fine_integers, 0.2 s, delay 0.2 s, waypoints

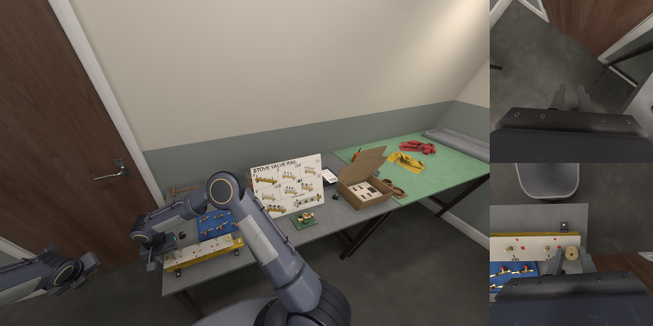R 415 169 99, 0 -1 -100, -5 100 -1, 32. L 435 422 131, 33 20 -92, 50 -86 0, 24. Base. Head -20 39. Camera 54 -27 799, 73 -27 -62, -34 -94 0
41550,16871,9939,786,-31364,94,3176,43505,42199,13088,-28785,-7738,-5755,2361,0,0,0,-3482,6734

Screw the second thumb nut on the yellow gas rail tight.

41537,16920,9977,7329,-30528,39,3176,43511,42152,13095,-28778,-7736,-5754,2361,13,34,-4,-3467,6734
